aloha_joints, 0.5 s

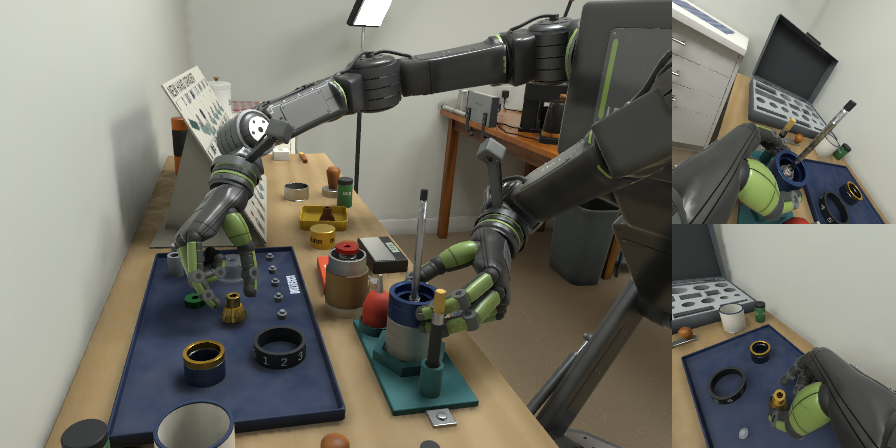R joints 77 31 -89 53 113 -39 4, 669 -144 44, -11 49 -87, 97 22 0, 20, tips 15 22 124, 15 72 125, 6 44 74, -10 40 66, -21 39 60. L joints 89 -1 -127 102 31 -109 -143, 519 25 75, 90 -23 -37, -24 -97 1, 47, tips 15 -16 124, 24 -78 125, 7 -79 125, -10 -43 56, -22 -42 50. Torso joints 368. Base. Camera 859 405 350, -49 -80 -35, -86 51 3
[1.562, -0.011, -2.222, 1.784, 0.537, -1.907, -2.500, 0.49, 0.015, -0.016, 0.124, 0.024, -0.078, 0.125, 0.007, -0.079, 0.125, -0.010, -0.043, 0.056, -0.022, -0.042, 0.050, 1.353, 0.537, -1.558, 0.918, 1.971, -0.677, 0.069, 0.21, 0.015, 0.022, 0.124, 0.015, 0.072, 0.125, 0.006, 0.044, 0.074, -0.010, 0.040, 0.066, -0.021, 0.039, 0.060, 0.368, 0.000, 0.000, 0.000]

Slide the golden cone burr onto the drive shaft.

[1.561, -0.011, -2.223, 1.783, 0.535, -1.907, -2.499, 0.34, 0.017, -0.047, 0.116, 0.023, -0.062, 0.122, 0.006, -0.063, 0.122, -0.010, -0.043, 0.055, -0.022, -0.042, 0.051, 1.352, 0.538, -1.559, 0.920, 1.970, -0.676, 0.070, 0.03, 0.015, 0.033, 0.124, 0.015, 0.063, 0.125, 0.006, 0.044, 0.075, -0.010, 0.040, 0.066, -0.021, 0.039, 0.060, 0.368, 0.000, 0.000, 0.000]
